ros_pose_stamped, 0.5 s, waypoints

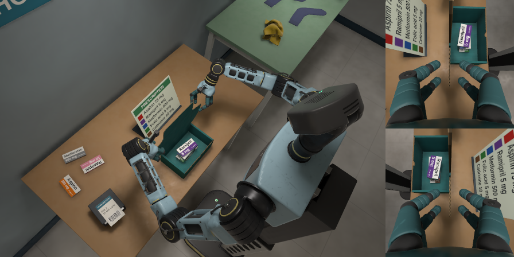R 495 -204 1020, 0 50 -87, 100 1 0, 34, tips 19 -25 131, 19 25 131, -19 25 131, -19 -26 132. L 494 112 1020, 0 -50 -87, -100 -1 1, 33, tips 19 25 131, 19 -25 131, -19 -25 131, -19 25 131. Base. Camera 164 454 2105, 22 -43 -88, -78 -62 11
right_pose: {position: {x: 0.4955, y: -0.2040, z: 1.0202}, orientation: {x: -0.680, y: -0.686, z: -0.183, w: 0.184}}
right_gripper: {position: 0.0341}
right_thumb: {thumb_x: 0.0186, thumb_y: -0.0253, thumb_z: 0.1313}
right_index: {index_x: 0.0186, index_y: 0.0250, index_z: 0.1311}
right_middle: {middle_x: -0.0186, middle_y: 0.0247, middle_z: 0.1314}
right_ring: {ring_x: -0.0186, ring_y: -0.0255, ring_z: 0.1317}
left_pose: {position: {x: 0.4943, y: 0.1119, z: 1.0203}, orientation: {x: 0.686, y: -0.680, z: 0.180, w: 0.185}}
left_gripper: {position: 0.0334}
left_thumb: {thumb_x: 0.0186, thumb_y: 0.0249, thumb_z: 0.1313}
left_index: {index_x: 0.0186, index_y: -0.0247, index_z: 0.1310}
left_middle: {middle_x: -0.0186, middle_y: -0.0252, middle_z: 0.1311}
left_ring: {ring_x: -0.0186, ring_y: 0.0247, ring_z: 0.1312}
base: {forward: 0.0000, left: 0.0000, turn_left: 0.000}

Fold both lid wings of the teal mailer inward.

right_pose: {position: {x: 0.4944, y: -0.1942, z: 1.0042}, orientation: {x: -0.683, y: -0.683, z: -0.183, w: 0.184}}
right_gripper: {position: 0.0339}
right_thumb: {thumb_x: 0.0186, thumb_y: -0.0249, thumb_z: 0.1316}
right_index: {index_x: 0.0186, index_y: 0.0255, index_z: 0.1309}
right_middle: {middle_x: -0.0186, middle_y: 0.0246, middle_z: 0.1315}
left_pose: {position: {x: 0.4940, y: 0.1026, z: 1.0039}, orientation: {x: 0.687, y: -0.680, z: 0.181, w: 0.183}}
left_gripper: {position: 0.0335}
left_index: {index_x: 0.0186, index_y: -0.0248, index_z: 0.1313}
left_middle: {middle_x: -0.0186, middle_y: -0.0255, middle_z: 0.1312}
left_ring: {ring_x: -0.0186, ring_y: 0.0246, ring_z: 0.1313}
